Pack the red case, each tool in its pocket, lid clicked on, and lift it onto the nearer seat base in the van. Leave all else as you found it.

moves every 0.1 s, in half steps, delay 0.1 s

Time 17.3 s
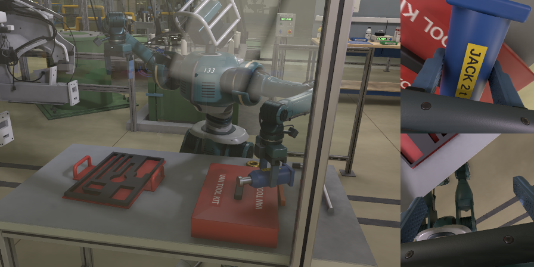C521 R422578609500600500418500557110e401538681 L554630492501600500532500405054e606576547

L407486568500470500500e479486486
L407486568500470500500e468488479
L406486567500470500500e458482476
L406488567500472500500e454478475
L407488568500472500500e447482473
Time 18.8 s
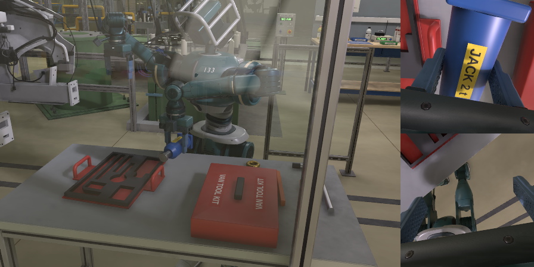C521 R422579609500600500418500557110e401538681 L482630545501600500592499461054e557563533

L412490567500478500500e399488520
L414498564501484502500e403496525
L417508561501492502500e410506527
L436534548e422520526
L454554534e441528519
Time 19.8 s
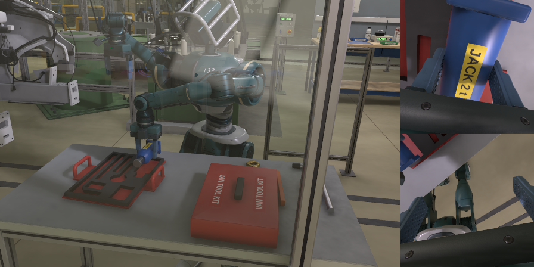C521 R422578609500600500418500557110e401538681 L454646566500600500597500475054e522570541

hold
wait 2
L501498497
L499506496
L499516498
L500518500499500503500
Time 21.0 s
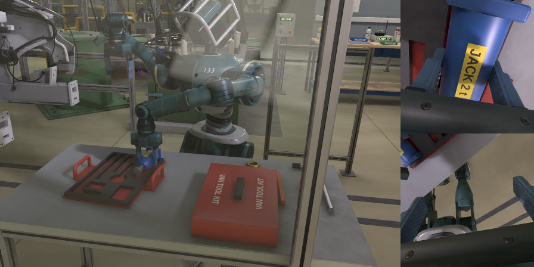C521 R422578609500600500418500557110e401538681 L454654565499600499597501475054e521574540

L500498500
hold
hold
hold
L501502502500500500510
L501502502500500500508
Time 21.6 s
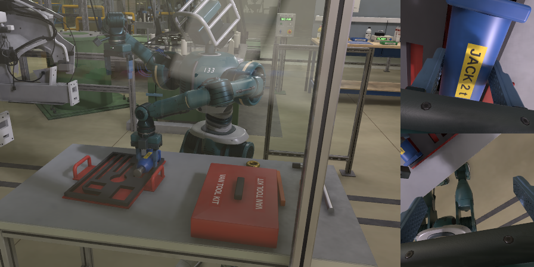C521 R422578609500600500418500557110e401538681 L454655565499600500597500475054e521575540

hold
hold
L502488499
L502460499
L504432499
L510414497
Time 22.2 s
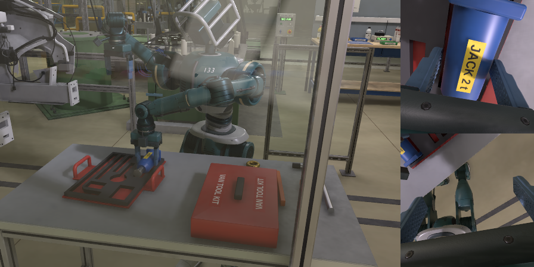C521 R422578610500600500418500557110e401538681 L454652565499600500597501475062e521573540

L532416489
L562432478
L584456468500500500481
L598480464
L604496464501502497500e606492478
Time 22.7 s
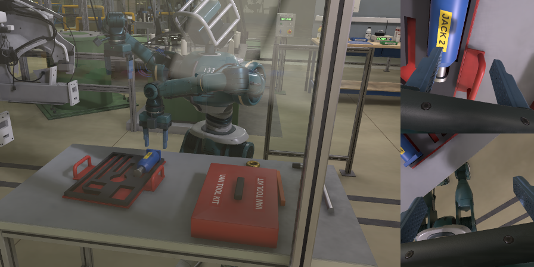C521 R422578610500600500418500557110e401538681 L466633561499600499597501475059e536563536

L608502463e611496485
L606502463502502499500e611504493
L605502461500502500500e620508501
L605500461
L606500463499502498500
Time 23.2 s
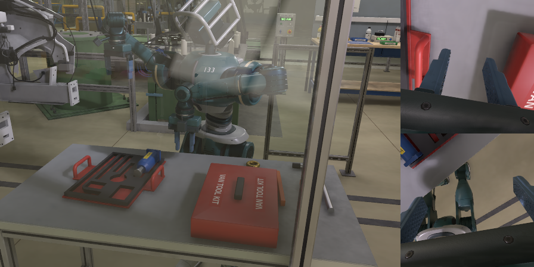C521 R422578610500600500418500557110e401538681 L494633551499600500596501474043e566563533

L605500461
L605500461501502497500
L605500461
L605500461500502500500
L605500461500502500500
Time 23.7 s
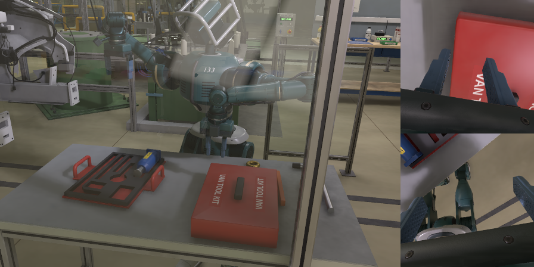C521 R422578610500600500418500557110e401538681 L522633541499600500596501472043e597570542

L605500461499502498500
L605500461499502498500
L605500461499502498500
L605500461
L606500459499502498500e540540563
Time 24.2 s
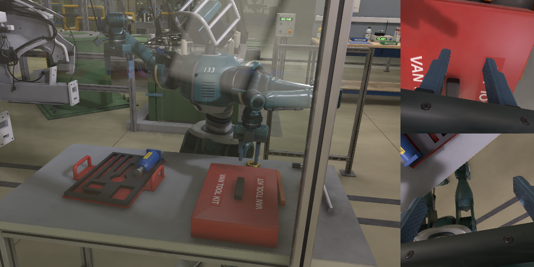C521 R422578610500600500418500557110e401538681 L550633530499600500596501471043e620583560

L606498459e531538555
L605498459500502500500e525534551
L605500461e518528542
L606500459499502498500e513522534
L606500459e508516525
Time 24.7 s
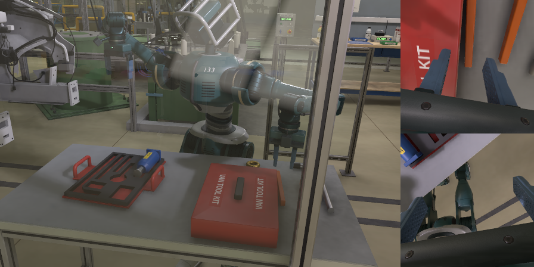C521 R422578610500600500418500557110e401538681 L578633520498600500595502469043e628592575

L606498459499502498500e506508517
L606500459e503502510
L606500459e501502502
L605498459497502499500
L605498459
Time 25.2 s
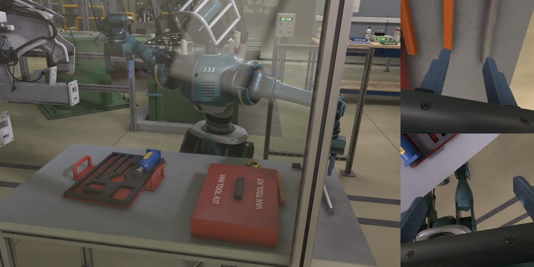C521 R422578610500600500418500557110e401538681 L607633510499600500595501468043e630595580

L594498461
L577498466499500498500
L555498476
L535498484
L522498489
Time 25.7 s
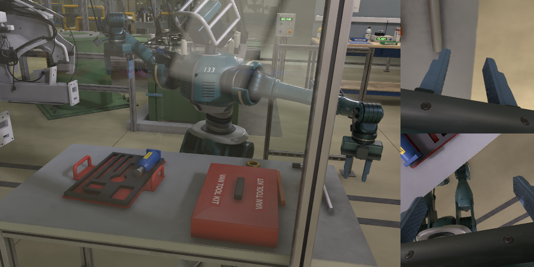C521 R422578610500600500418500557110e401538681 L629633502498600500594502467043e629591576

L516498491
L513498494
hold
hold
hold
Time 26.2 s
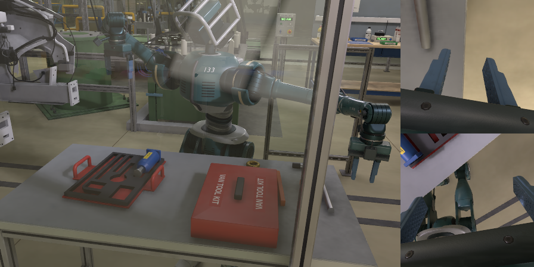C521 R422578610500600500418500557110e401538681 L633632500499600500594501467043e628590574

B501499500
B502495502
B504490504
B507484506
B510479508
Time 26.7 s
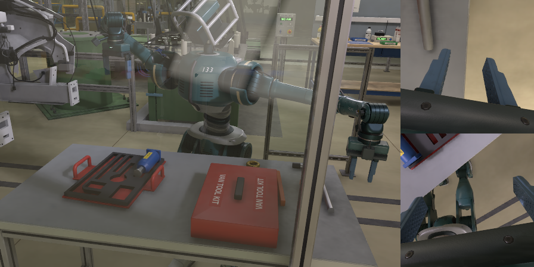C521 R419578609500600500417500556110e399538681 L631633502499600500595501468043e627590575

B512474510
B513471511
B514468513
B516465514
B517463514
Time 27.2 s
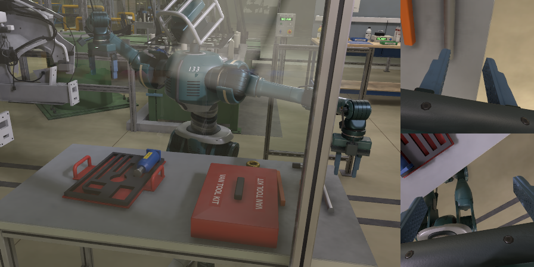C521 R405578608500600500415500553110e383538679 L621632509499600500596501471043e614590582

B517463514
B516464514
B516465514
B515467513
B514469512
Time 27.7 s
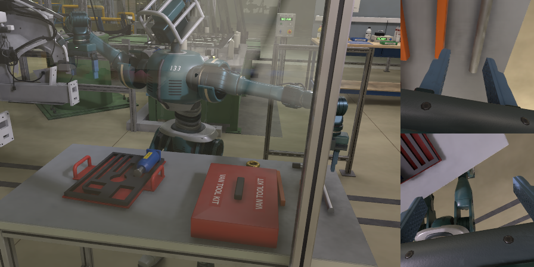C521 R386578606500600500412500548110e361538675 L607632518499600499597501476043e597590591

B512473510
B510477509
B508482507
B506486505
B504492503
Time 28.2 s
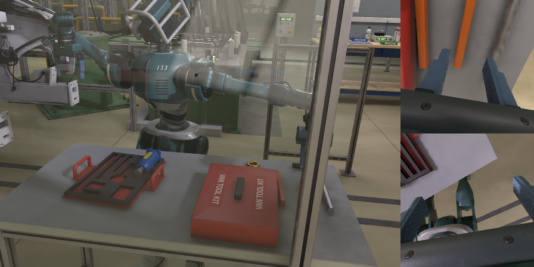C521 R374578604500600500411500545110e345538672 L598632523499600499598501480043e584590596

hold
L502502499
hold
hold
hold
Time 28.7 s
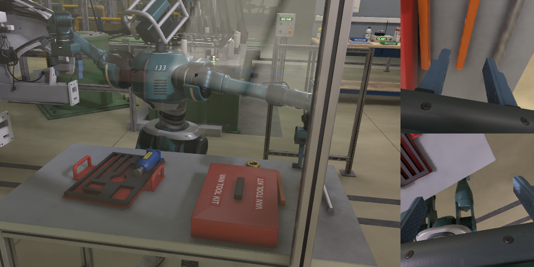C521 R373578603500600500411500545110e343538671 L597633524499600500598501480043e582590597

hold
hold
L500524500
L498550501
L500566500502498499500
L499570498
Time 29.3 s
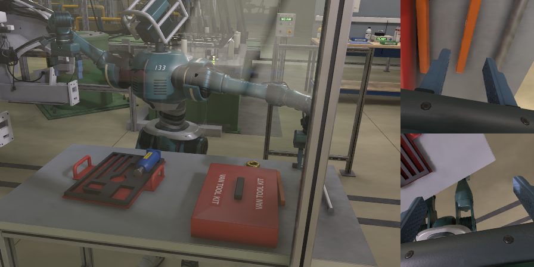C521 R372578603500600500411500545110e343538671 L597638524499600500598501480043e582590597

L499570498
L500566500e498508501
L501554502
L500540500
L500522500
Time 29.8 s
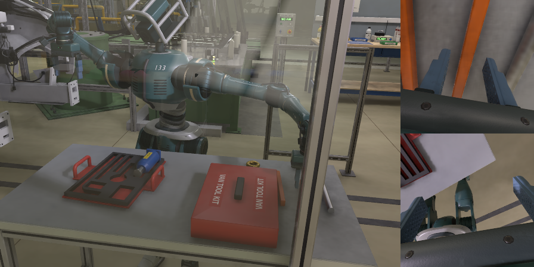C521 R373578603500600500411500545110e343538671 L597655524499600500598501481043e582591597

hold
hold
L500500500500500500460
L500500500500500500460
L500500500500500500460
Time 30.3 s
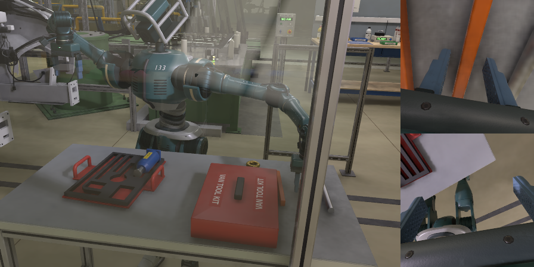C521 R373578603500600500411500545110e343538671 L597658524499600500598501481040e582591596

hold
hold
hold
hold
hold
L500474500
